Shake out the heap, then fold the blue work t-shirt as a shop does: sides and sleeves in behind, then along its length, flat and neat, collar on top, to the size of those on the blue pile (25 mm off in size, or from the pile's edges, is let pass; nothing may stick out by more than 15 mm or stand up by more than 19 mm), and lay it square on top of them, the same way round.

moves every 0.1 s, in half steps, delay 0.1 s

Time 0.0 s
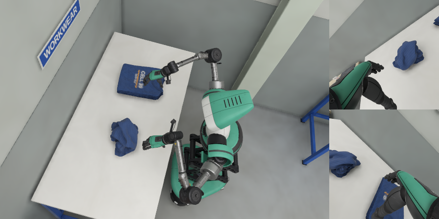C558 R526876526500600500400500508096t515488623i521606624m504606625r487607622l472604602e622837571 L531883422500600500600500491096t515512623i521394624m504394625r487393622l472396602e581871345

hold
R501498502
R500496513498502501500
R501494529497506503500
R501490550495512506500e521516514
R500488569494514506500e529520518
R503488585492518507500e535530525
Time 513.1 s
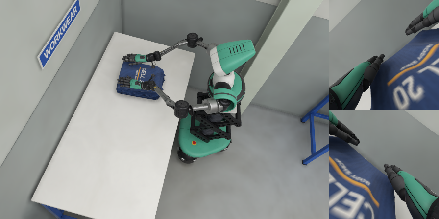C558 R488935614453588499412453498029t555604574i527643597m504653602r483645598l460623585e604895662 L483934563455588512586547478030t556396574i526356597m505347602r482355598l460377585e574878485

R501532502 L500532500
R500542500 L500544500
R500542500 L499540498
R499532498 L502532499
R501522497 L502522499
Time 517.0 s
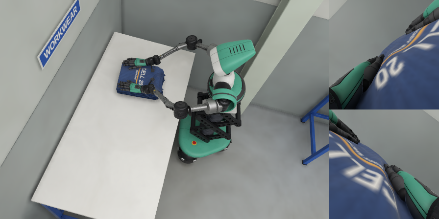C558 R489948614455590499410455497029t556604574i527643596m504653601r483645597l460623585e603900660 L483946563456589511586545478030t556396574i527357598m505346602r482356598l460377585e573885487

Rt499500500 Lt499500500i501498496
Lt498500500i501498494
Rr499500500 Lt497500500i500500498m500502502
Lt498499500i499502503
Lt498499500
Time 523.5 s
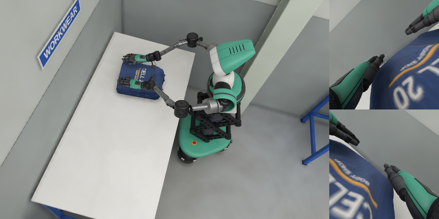C558 R488935614453588499412453498028t555604574i527644597m504650606r483645597l460623585e604895662 L483934563455588511586547478028t556396574i526357597m504350606r482355598l460377585e574878485

R512500498m500503496 L512498498
R538498494500498500500 L537494499t499500500m500501500
R563494493 L563490499500502500500t498499500m500497496
R575490491501498497500 L577488497499502498500m500496495
R576490489 L579490497t499500500e515486462
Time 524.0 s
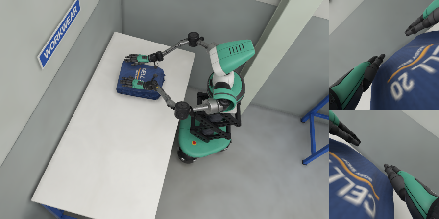C558 R495935613453588498412453497028t555604574i527644597m504650607r483645597l460623585e607895666 L489933563455588512586547478027t557397574i526357597m504352608r482355598l460377585e575877481

R574496490501498497500 L574494496e513486469
R572500490499498498500 L572498496499502498500e514490471
R569504493499498496500 L570502495499502496500m500501500e514496471
R567506492 L567504494499502496500m500497496e514498471
R565514494501498496500 L565510493t499499500m500496495e511502476
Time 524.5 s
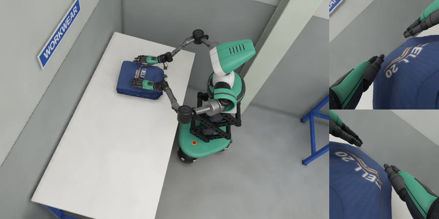C558 R513933611454589498411454496028t555604574i527644597m504650606r483645597l460623585e617894674 L508932562456589512586546477028t556397574i526357597m504351607r482355598l460377585e579875473

R563512493 L563512493499502498500e511502480
R561512496501498497500 L563512493499502498500e511502480
R555512495 L555510494
R531508499 L532506494t501500500m500501500
R510502499 Lm500497496
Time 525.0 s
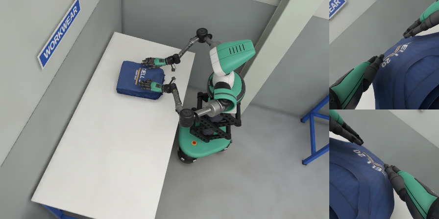C558 R529937609456590498411456495028t555604574i527644597m504650606r483645597l460623585e626895679 L523935560457590512586545475028t555396574i526357597m504350606r482355598l460377585e581876467

L500502500499502498500m500496495
hold
hold
R500516500 L500514500t499500500
R500534500e497506497 L500532500
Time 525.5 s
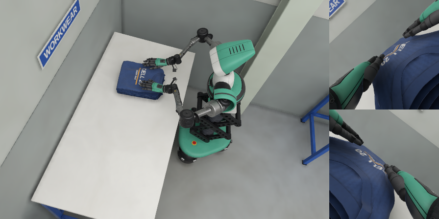C558 R530937609456590497410456495028t555604574i527644597m504650606r483645597l460623585e626895679 L524936560458590512586544475028t556396574i526357597m504350606r482355598l460377585e582876467

R500546500 L502546499
R500540500 L500542500m500501500
R502532499 L500530500m500497496
R502520499 L503518501m500496495
R500514500 L502510499
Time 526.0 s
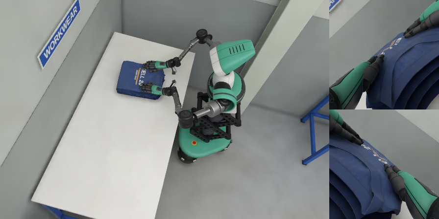C558 R530946609456590497410456495028t555604574i527644597m504650606r483645597l460623585e626897678 L524944560458590512586544475027t555396574i526357597m504352608r482355597l460377585e581881468

R500514500 L502510499e497500505
R500514500m500500499 L500510500m500497495
R500514500m500500499 L500510500m500500499
Rm501501498 Lm500499498
Rm501501497 Lm500499497
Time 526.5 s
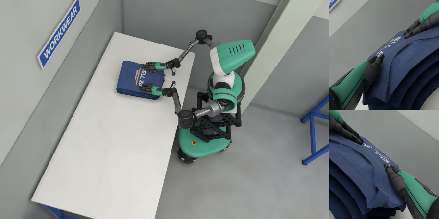C558 R530948609455589497411455494029t555604574i527644596m504651605r483645597l460623585e626899678 L525947560458590512586544475028t555396574i526357597m504349605r482355597l460377585e580882469

Rm501501496 Lm500499497
Rm501501496 Lm500495492
Ri500499501m501503493 Lm500498495
Rr499499501 Lm500497493
Rt501500500m500500499 Lm500496491
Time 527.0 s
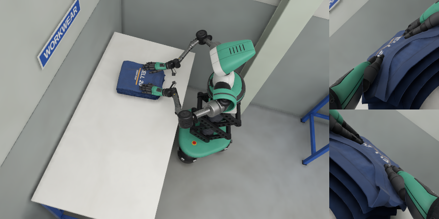C558 R530949609455589497411455495030t555604574i527644596m505654599r483645597l460623585e626899678 L525947560457590512586544475030t555396574i526357597m504346602r482355597l460377585e580882469

Rm500498504 Lm500499499
Rm500498505 Li501500500m500502505
Ri500498502m500498505 Lm500504506
Rm500499502 Lt501500501m500502503
Rm499499501r500499502
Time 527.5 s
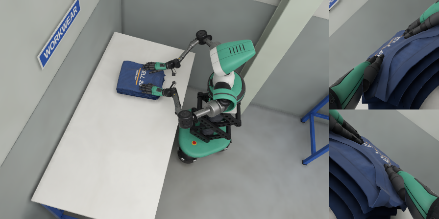C558 R530949609456590497411455494030t556604574i527644596m505654601r482645597l460623585e626899678 L525947560458590512586544475030t555396574i527356597m504346601r482355597l460377585e580882469

Rt500500501
hold
Rm500499501r499500500
Rt497501501r500501499
Ri500499502 Lt499500500
Rt500499501m500499502r500500499 Lr501500501
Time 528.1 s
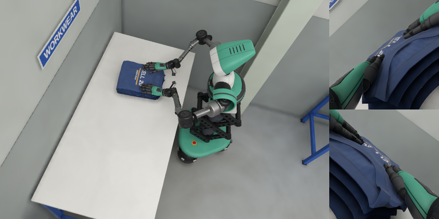C558 R530949609455589497411455494029t556604574i527643597m504653601r482646597l460623585e626899678 L525947560458590512586544475030t556396575i527356597m504346601r482355597l460377585e580882469

Rt500500501r500500499
hold
Rr500500498 Lr500500499
R501506502t501500500r500500498
Rt501500500i500498501r500501497 Lr499499498
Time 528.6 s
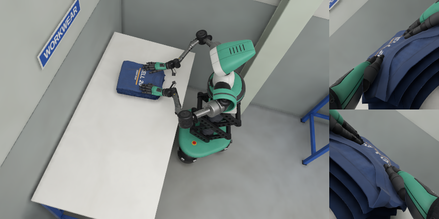C558 R530949609455589497411455494029t556604575i527644597m504653602r482644599l460623585e626899678 L525947560458590512586544475030t555396574i527356597m504346601r483355598l460377585e580882469

Rr500503494 Lr499499498
Rt499500500r500504493
Ri500499501m499499500r500504492 Lr500498497
Rr499505491 Lr500498496
Rr499503494 Lt499500500r499497495
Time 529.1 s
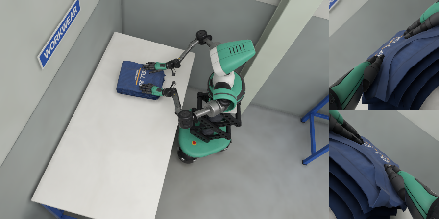C558 R530949609455589497411455494029t555604574i527643597m505653602r482647595l460623585e626899678 L525947560458590512586544475030t555396574i527356597m504346601r483356599l460377585e580882469

Rr500498503 Lt499499499r499497495
Rr501495508 Lt498499499r499498495
Lr499497494
Rm499499502 Lt498499500r499496492
Ri500499502 Lt498500501r501500500
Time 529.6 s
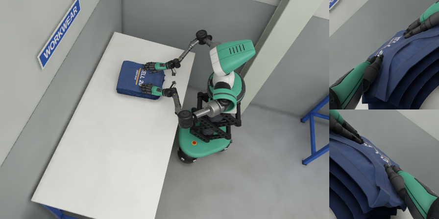C558 R530949609456590497411455494029t555604574i527643596m504653601r482646596l460623585e626899678 L525947560458590512586544475029t553395574i527356597m504346601r482354595l460377585e580882469

Lm500500501r501501502
Rm500499502 Li499500500r501503506
Lm500501501r500502504
Rr500499502
Rt501499501m500500499 L498502501
